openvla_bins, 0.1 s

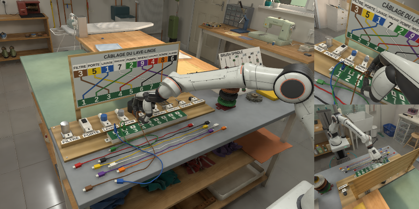R -88 74 1121, -28 86 43, -52 -51 69, 1, tips 24 50 154, 26 81 156, 9 64 89, -14 61 80, -31 59 73. Base. Camera 727, 6 -86 -51

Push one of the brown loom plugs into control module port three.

122 132 133 128 129 127 0 128 128 128 128 128 128 128 128 128 128 128 128 128 128 128 128 128 128
